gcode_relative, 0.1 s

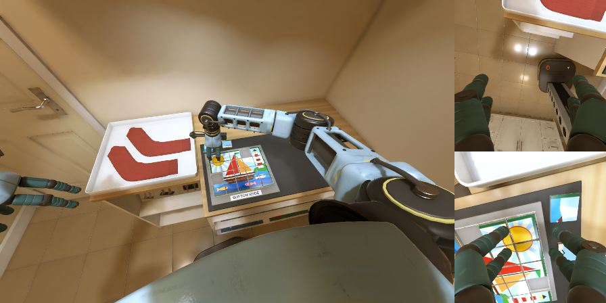R 509 -120 69, 0 0 -100, 93 -37 0, 57, tips 19 -37 131, 19 36 131, -19 36 131, -19 -36 131. L 362 331 282, 0 0 -100, 0 -100 0, 112, tips 19 66 131, 19 -66 131, -19 -66 131, -19 66 131. Base. Camera 121 -25 631, 54 -21 -82, -37 -93 0

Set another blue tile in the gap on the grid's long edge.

T1 G91 G1 X7.4 Y-10.4 Z0.2 A0.0 B0.0 C-10.4 S58.4
